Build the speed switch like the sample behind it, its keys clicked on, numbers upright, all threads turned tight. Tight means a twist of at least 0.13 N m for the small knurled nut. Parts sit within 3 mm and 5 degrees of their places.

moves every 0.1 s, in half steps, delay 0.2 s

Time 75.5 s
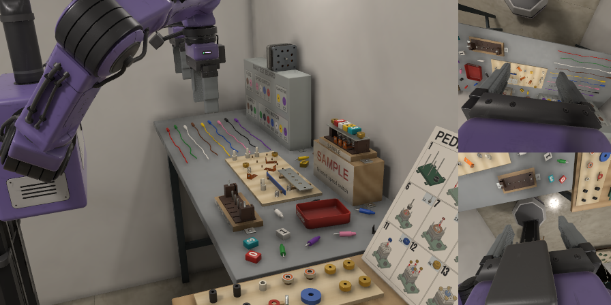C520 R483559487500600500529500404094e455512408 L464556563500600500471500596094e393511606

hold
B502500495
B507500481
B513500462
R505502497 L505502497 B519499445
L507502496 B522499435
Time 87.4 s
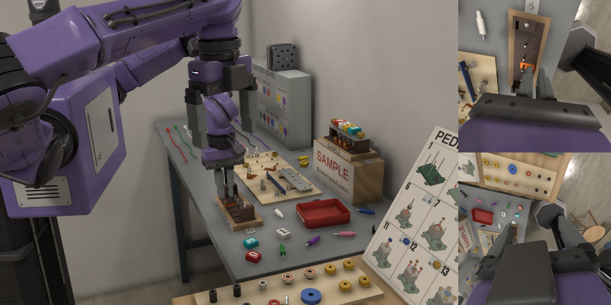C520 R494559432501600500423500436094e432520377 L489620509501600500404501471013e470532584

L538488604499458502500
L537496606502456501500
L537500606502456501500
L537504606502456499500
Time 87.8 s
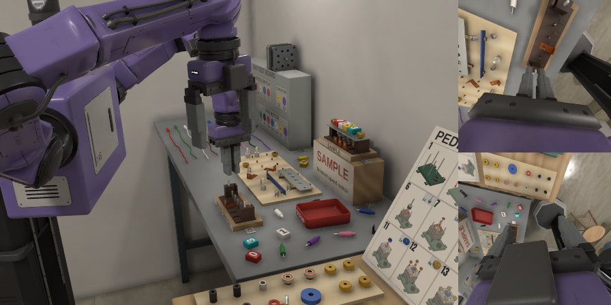C520 R493559432501600500423500436094e432520377 L493613522500600499411500454013e461530597

L537514606502456501500
L538528604502458501500
L532540588502464501500
L522550562502476499500
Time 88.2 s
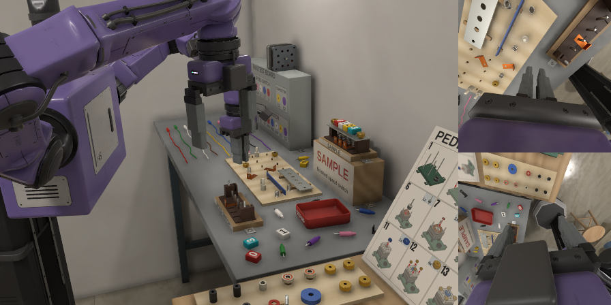C520 R493559432501600500423500436094e432520377 L500613542500600499428500430013e453533608

L512544532501486498500
L505528514
hold
hold
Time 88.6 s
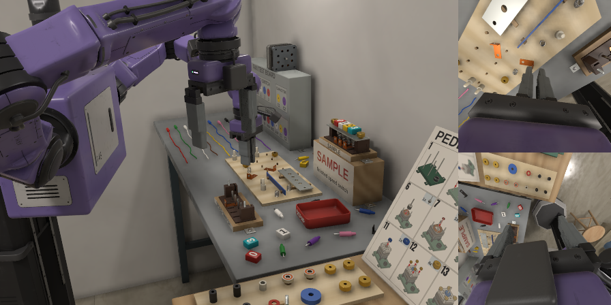C520 R494559432501600500423500436094e432520377 L505621555500600500442500419013e450538612

hold
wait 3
L501518498500500500503
L501536498
L501548498
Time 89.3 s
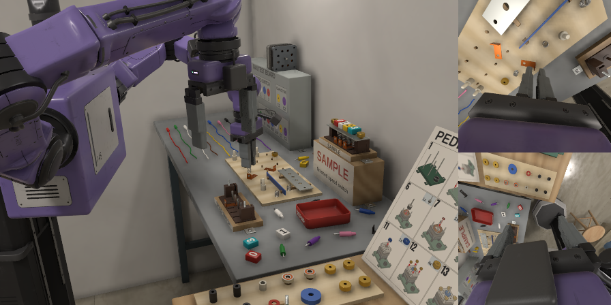C520 R494559432501600500423500436094e432520377 L505622555500600500442500418013e450539612

L500542500500502500500
L500526500
hold
L500502500500500500500
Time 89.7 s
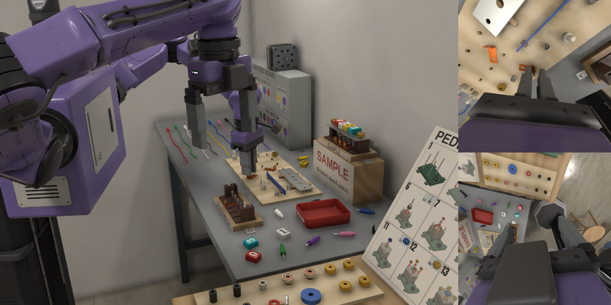C520 R494559432501600500423500436094e432520377 L505628555500600500442500418016e452541612

hold
hold
L500500500500500500484
hold
hold
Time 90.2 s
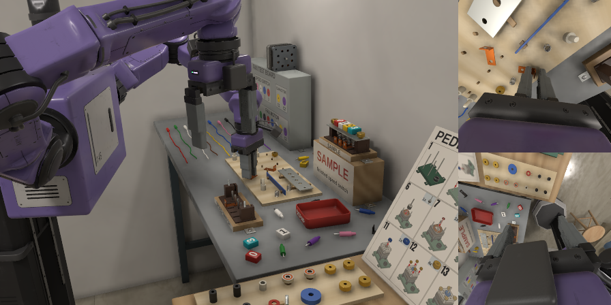C520 R494559432501600500423500436094e432520377 L505630555500600500442500419016e452541611

hold
L500496500
L500482500
L499460498
L495432486500504500500
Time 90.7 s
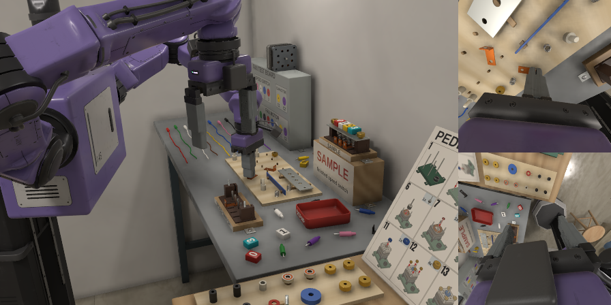C520 R494559432501600500423500436094e432520377 L505630555500600500442500419001e452541611

L491412471500510500500
L482414443500522500500
L475430416500530500500
L468456396502538501500
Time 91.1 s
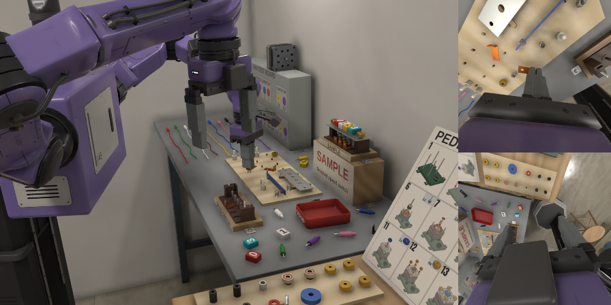C520 R494559432501600500423500436094e432520377 L504620553500600500440500420001e450538612

L467474385502542501500
L464490382499544502500
L464498380498544501500
L466504383498544499500
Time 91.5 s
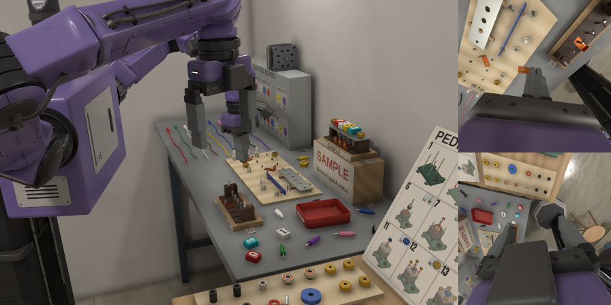C520 R494559432501600500423500436094e432520377 L500610537500600501425501434001e455531604

L466508383498542499500
L468520390500540500500
L471534403500536500500
L481544435498524499500
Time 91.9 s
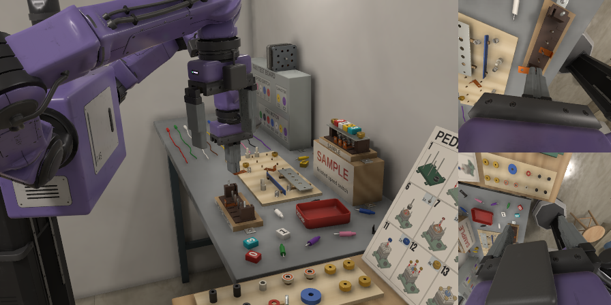C520 R494559432501600500423500436094e432520377 L495610519500600500412500453001e465528590

L492544469
L500532492
hold
hold
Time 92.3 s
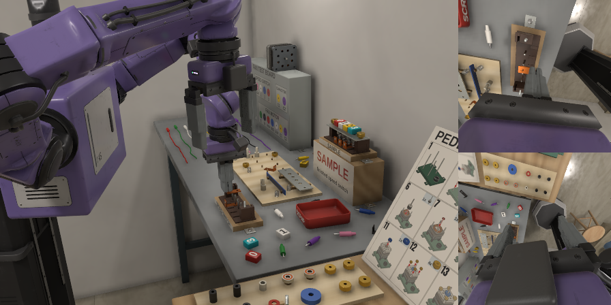C520 R494559432501600500423500436094e432520377 L490617503500600501404500471001e471530579

L500500500
hold
hold
hold
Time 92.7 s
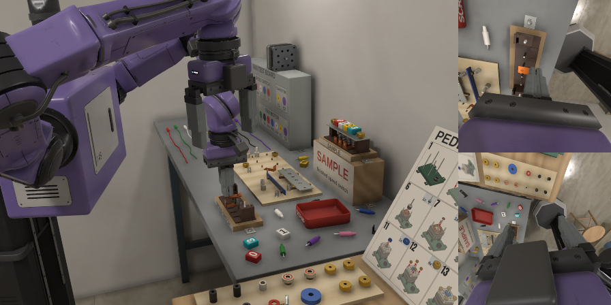C520 R494559432501600500423500436094e432520377 L490619503500600500404500471001e472532579

hold
hold
L500504500
L501508498
L500514500
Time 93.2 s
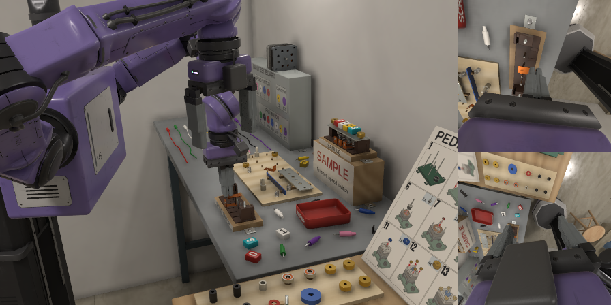C520 R494559432501600500423500436094e432520377 L490619503500600500404500471001e472532579

L500518500
L500524500
L498530499
L500534500
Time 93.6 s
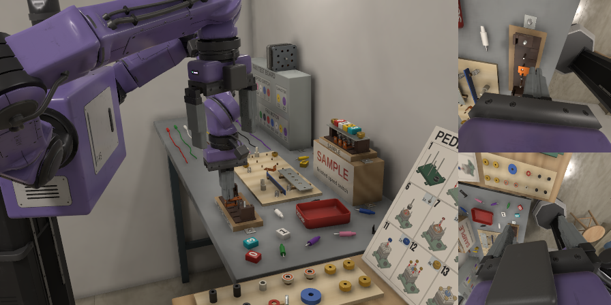C520 R494559432501600500423500436094e432520377 L490621503500600500404500471001e473532578

L500534500
L500524500
hold
hold
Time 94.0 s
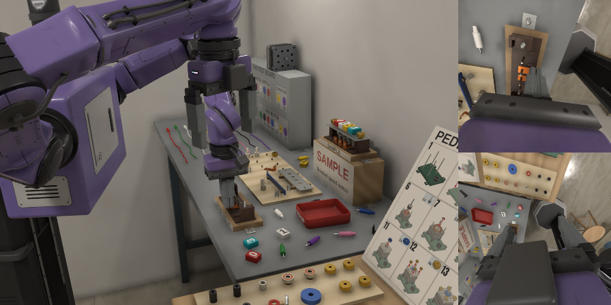C520 R494559432501600500423500436094e432520377 L490627503500600500404500471001e474535577

L500502500500500500511
hold
hold
hold
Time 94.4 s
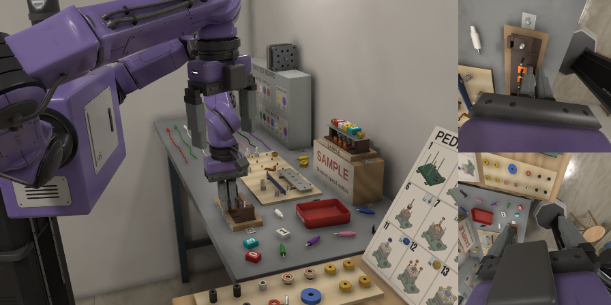C520 R493559432501600500423500436094e432520377 L490628503501600500404500471012e475536577

L500492500
L500458500
L501424504500498500500
L508416517500484500500
L514436533499468502500
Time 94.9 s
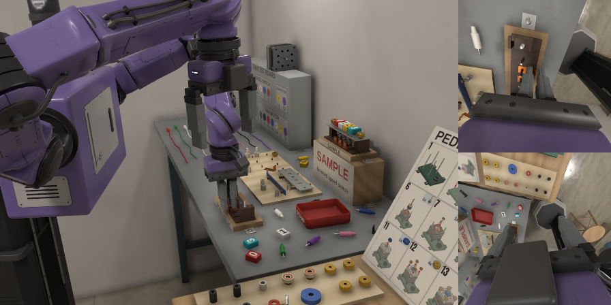C520 R494559432501600500423500436094e432520377 L490626503500600500404500471012e474535577

L521462543499456502500
L524480548499452502500
L526490549502452501500
L526494549502452501500
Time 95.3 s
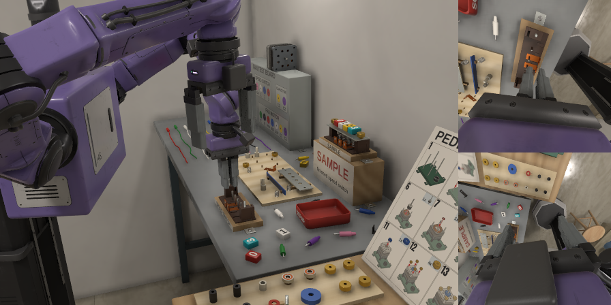C520 R493559432501600500423500436094e432520377 L492614507500600499410500457012e469530583

L526496549502452501500
L526496549500452500500
L526498549500452500500
L526500551500450500500
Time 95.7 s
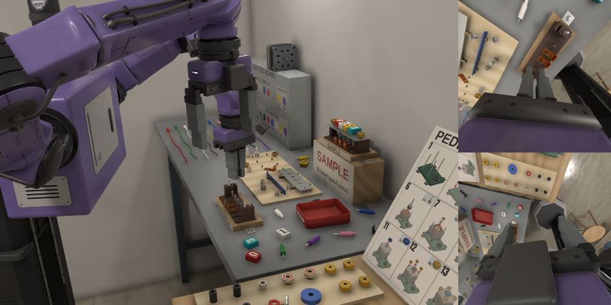C520 R494559432501600500423500436094e432520377 L497612516500600500426500433012e466530589

L524500548500450500500
L524500548500450500500
L524500548502452501500
L526500549502452501500
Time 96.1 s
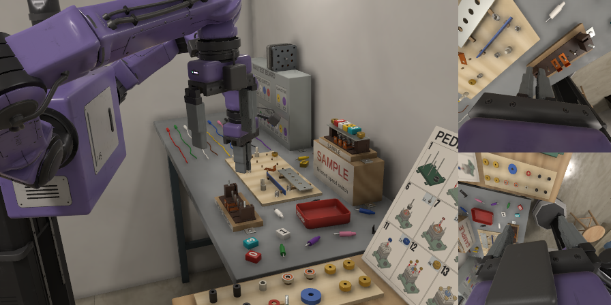C520 R494559432501600500423500436094e432520377 L501612524500600499449499414012e463531595

L526500549502452499500
L526500549501452498500
L524500548500452500500
L524500550500452500500
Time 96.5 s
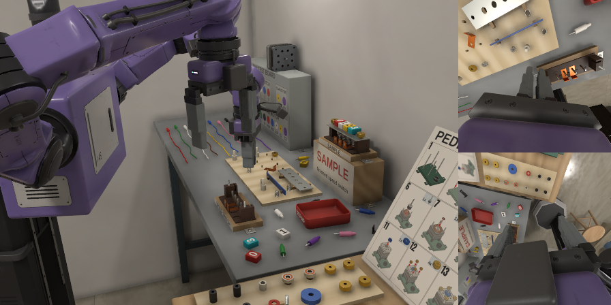C520 R494559432501600500423500436094e432520377 L506612533500600500476500403012e461532599

L524500548500452500500
L526500549500452500500
L526500549500452500500
L524500548500452500500
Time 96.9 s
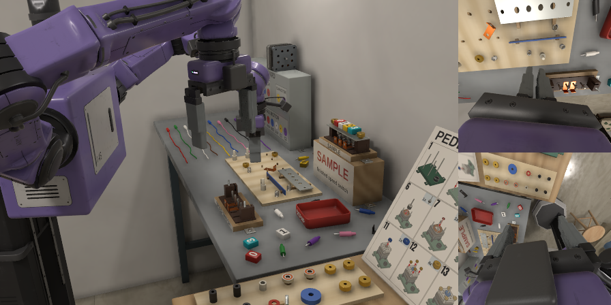C520 R494559432501600500423500436094e432520377 L510612542500600500506500400012e458534603

L524500548500452500500
L524502548502450501500
L526504551502450501500
L526506549502452501500
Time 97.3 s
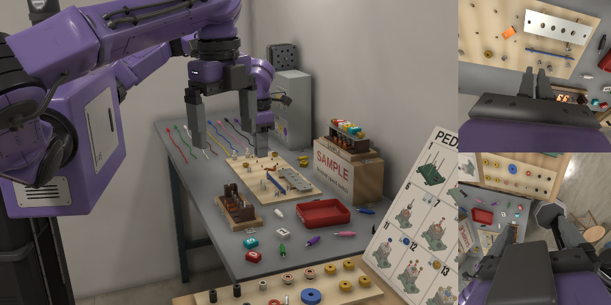C520 R494559432501600500423500436094e432520377 L514612550500600499534499406012e455535606

L526508549500452500500
L524512548500452500500
L524518548500452500500
L525526546500454500500
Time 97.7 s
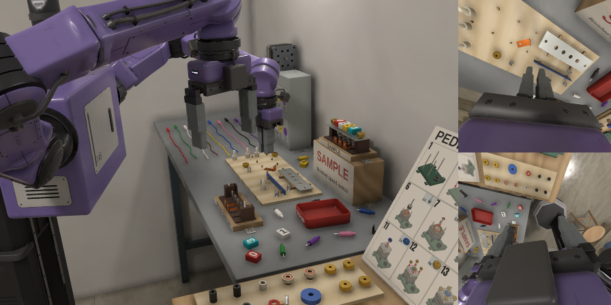C520 R494559432501600500423500436094e432520377 L519613559500600500560500420012e454537608

L521538539500462500500
L515544529501472498500
L508534517501484498500
hold
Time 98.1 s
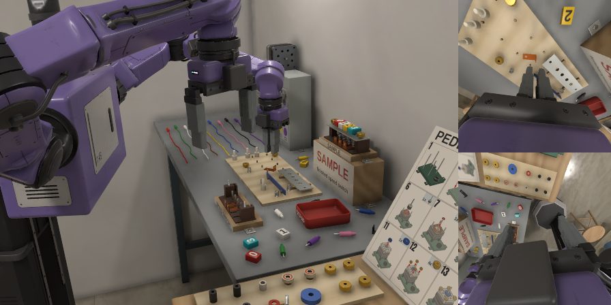C520 R494559432501600500423500436094e432520377 L523617567500600499580500440012e454539609

L500504500500498500500
hold
hold
hold
